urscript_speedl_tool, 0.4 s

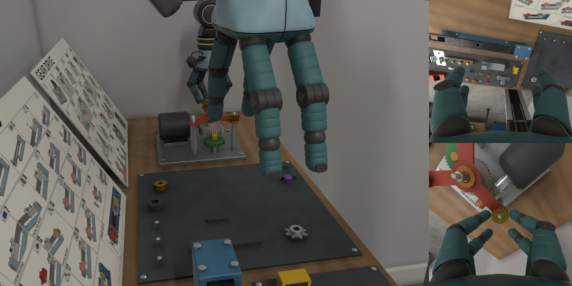R -18 327 1078, 0 100 0, -85 0 52, 29, tips 19 -23 131, 19 23 131, -19 22 131, -19 -22 131. L 36 130 338, 0 100 0, -31 0 95, 112, tips 19 66 131, 19 -66 131, -19 -66 131, -19 66 131. Base. Camera 1286, -1 39 92, 100 2 0

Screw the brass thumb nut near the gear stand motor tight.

speedl(in_tool([0.016, 0.036, 0.000, -0.01, 0.00, -2.12]), a=5) # right
rq_move(186) # right
set_thumb([0.000, 0.000, 0.000]) # right
set_index([0.000, 0.003, 0.000]) # right
set_middle([0.000, 0.000, 0.000]) # right
set_ring([0.000, 0.000, 0.000]) # right
speedl(in_tool([0.000, 0.000, 0.000, 0.00, 0.00, 0.00]), a=5) # left
rq_move(0) # left
set_thumb([0.000, 0.000, 0.000]) # left
set_index([0.000, 0.000, 0.000]) # left
set_middle([0.000, 0.000, 0.000]) # left
set_ring([0.000, 0.000, 0.000]) # left
set_base([0.000, 0.000, 0.000])
